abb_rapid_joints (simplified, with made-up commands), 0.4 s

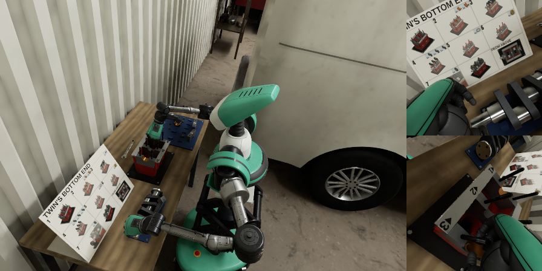R joints 63 39 -50 106 71 -92 -42, 490 -118 112, 20 -32 -93, -1 95 -33, 8, tips 18 30 107, 18 62 109, 6 44 66, -10 42 59, -22 41 53. L joints 89 119 -95 126 98 -39 5, 359 414 96, 0 -25 -97, -100 1 0, 25, tips 15 -19 125, 15 -74 125, 7 -43 74, -10 -40 66, -21 -39 59. Torso joints 231. Base. Camera 96 935 1112, 9 -77 -63, -96 -23 14
T_ROB_R: MoveAbsJ [63.4,38.6,-49.5,106.2,70.9,-91.8,-41.6], v10, fine, tool0;
T_ROB_R: g_MoveTo 7.9;
T_ROB_R: Set_thumb [18.2,30.2,106.8];
T_ROB_R: Set_index [18.0,62.3,108.5];
T_ROB_R: Set_middle [6.4,43.8,66.0];
T_ROB_R: Set_ring [-9.9,41.8,58.7];
T_ROB_R: Set_little [-21.8,40.6,53.2];
T_ROB_L: MoveAbsJ [89.3,119.3,-94.8,126.3,98.0,-39.3,4.7], v10, fine, tool0;
T_ROB_L: g_MoveTo 24.9;
T_ROB_L: Set_thumb [14.8,-18.9,124.6];
T_ROB_L: Set_index [14.9,-74.5,125.4];
T_ROB_L: Set_middle [6.6,-43.2,73.9];
T_ROB_L: Set_ring [-10.0,-40.1,66.1];
T_ROB_L: Set_little [-21.0,-39.3,59.5];
Set_torso [231.1];
Set_base [0.0,0.0,0.0];

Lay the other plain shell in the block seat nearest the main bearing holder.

T_ROB_R: MoveAbsJ [64.0,38.4,-49.2,106.4,71.4,-92.6,-41.2], v20, fine, tool0;
T_ROB_R: g_MoveTo 12.5;
T_ROB_R: Set_thumb [17.9,26.6,106.8];
T_ROB_R: Set_index [17.9,65.4,108.4];
T_ROB_R: Set_middle [6.4,43.8,65.9];
T_ROB_R: Set_ring [-9.9,40.3,58.7];
T_ROB_R: Set_little [-21.5,40.6,53.1];
T_ROB_L: g_MoveTo 24.7;
T_ROB_L: Set_thumb [15.1,-19.2,124.4];
T_ROB_L: Set_index [14.9,-74.4,124.8];
T_ROB_L: Set_middle [6.1,-43.2,74.1];
T_ROB_L: Set_ring [-10.1,-40.0,66.4];
T_ROB_L: Set_little [-20.7,-39.4,59.5];
Set_base [-0.1,0.0,0.0];
